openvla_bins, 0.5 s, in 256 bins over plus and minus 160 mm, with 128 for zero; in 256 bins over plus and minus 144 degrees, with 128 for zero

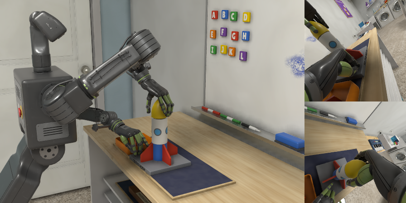R 27 41 1470, 0 97 25, 92 10 -37, 75, tips 15 2 125, 21 92 125, 4 91 126, -12 91 122, -27 90 109. L -72 222 1542, 38 92 -11, -61 35 71, 0, tips 14 -47 122, 22 -52 126, 3 -50 125, -12 -47 122, -28 -90 109. Base. Camera 643, -1 -97 -25

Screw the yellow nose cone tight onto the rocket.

127 129 125 128 78 115 199 128 128 128 128 128 128 128 128 128 128 128 128 128 128 128 128 128 128 128 128 128 2 128 128 128 128 128 128 128 128 128 128 128 128 128 128 128 128 128 128
